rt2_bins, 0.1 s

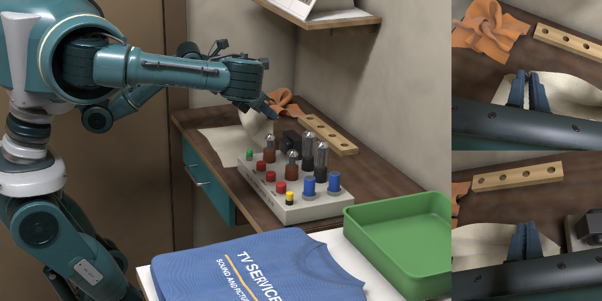R 566 -76 913, 72 2 -70, 2 -100 -1, 3. L 565 92 918, 77 3 -64, 3 -100 -1, 9. Base. Camera -286 -1537 1567, 40 82 -41, 90 -44 -1

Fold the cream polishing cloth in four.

0 128 128 128 128 128 128 245 128 128 128 128 128 128 237 128 128 128
